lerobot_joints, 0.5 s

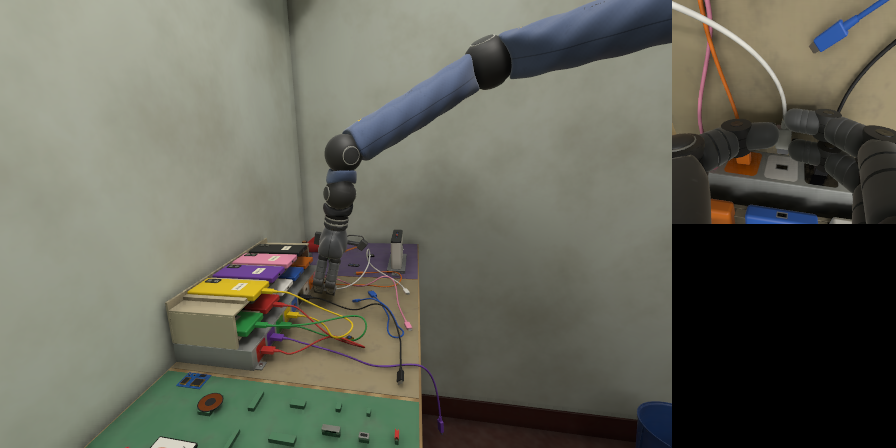R joints 90 26 -119 77 -55 -5 34, 937 -196 829, 21 -2 -98, -31 95 -8, 6, tips 0 -16 159, 15 9 161, -15 15 160. Torso joints 798. Base. Camera 495 499 1200, 49 -84 -23, -87 -49 -5
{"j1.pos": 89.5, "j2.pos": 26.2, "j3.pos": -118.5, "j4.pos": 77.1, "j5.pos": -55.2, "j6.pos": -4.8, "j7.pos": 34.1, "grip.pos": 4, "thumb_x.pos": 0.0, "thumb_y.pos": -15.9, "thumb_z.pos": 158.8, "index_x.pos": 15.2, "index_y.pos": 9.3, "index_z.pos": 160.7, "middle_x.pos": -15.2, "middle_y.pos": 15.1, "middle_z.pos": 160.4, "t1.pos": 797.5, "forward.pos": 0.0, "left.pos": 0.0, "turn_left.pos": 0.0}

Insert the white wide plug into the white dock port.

{"j1.pos": 89.2, "j2.pos": 25.2, "j3.pos": -118.3, "j4.pos": 75.6, "j5.pos": -55.8, "j6.pos": -4.8, "j7.pos": 35.3, "grip.pos": 0, "thumb_x.pos": 0.0, "thumb_y.pos": -8.1, "thumb_z.pos": 153.9, "index_x.pos": 15.2, "index_y.pos": 2.2, "index_z.pos": 156.6, "middle_x.pos": -15.2, "middle_y.pos": 8.0, "middle_z.pos": 157.2, "t1.pos": 796.4, "forward.pos": -0.1, "left.pos": 0.0, "turn_left.pos": 0.0}
